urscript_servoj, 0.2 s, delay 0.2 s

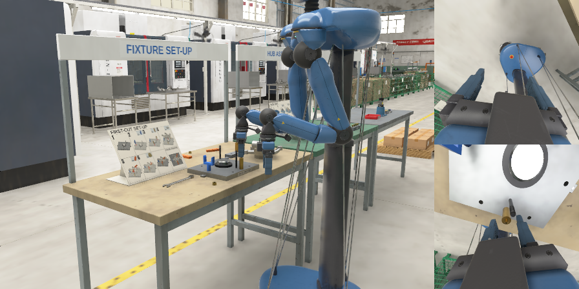R joints -5 -15 124 0 -108 10, 340 -194 959, 2 0 -100, -10 -100 0, 42. L joints 4 -31 141 0 -110 -4, 235 226 991, 0 0 -100, 0 -100 0, 94. Torso joints 806. Base. Camera 373 1862 1432, 5 -98 -20, -100 -5 -1
servoj([-0.0834, -0.2546, 2.1703, -0.0018, -1.8916, 0.1807]) # right
rq_move(140) # right
servoj([0.0668, -0.5443, 2.4641, -0.0008, -1.9196, -0.0665]) # left
rq_move(0) # left
set_torso([0.806])
set_base([0.000, 0.000, 0.0000])

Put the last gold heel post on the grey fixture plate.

servoj([0.1216, -0.2544, 2.4052, 0.0005, -1.9842, 0.0881]) # right
servoj([0.0651, -0.5437, 2.4639, -0.0011, -1.9202, -0.0649]) # left
set_base([0.000, 0.000, 0.0001])
